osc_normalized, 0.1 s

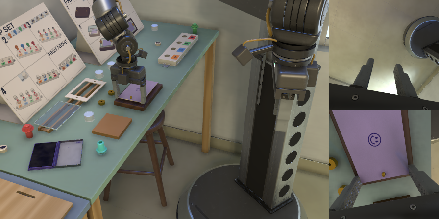R 369 -240 36, 0 0 -100, -57 82 0, 91. L 381 419 351, 0 0 -100, -68 -74 0, 40. Base. Camera 866 804 781, -43 -70 -57, -84 54 -3

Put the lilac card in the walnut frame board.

[-0.003, 0.000, -0.017, 0.000, 0.000, 0.000, -0.48, 0.000, 0.000, 0.000, 0.000, 0.000, 0.000, 0.27, 0.000, 0.000, 0.000]
